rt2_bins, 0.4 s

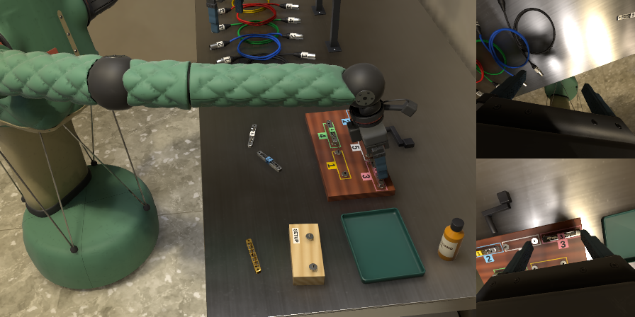R 1106 34 64, 20 15 -97, 59 -81 0, 93. L 600 229 196, 0 0 -100, 0 -100 0, 110. Camera 1335 -841 882, -42 60 -68, 85 52 -6

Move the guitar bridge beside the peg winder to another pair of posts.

0 90 182 134 124 133 128 38 128 128 128 128 128 128 0
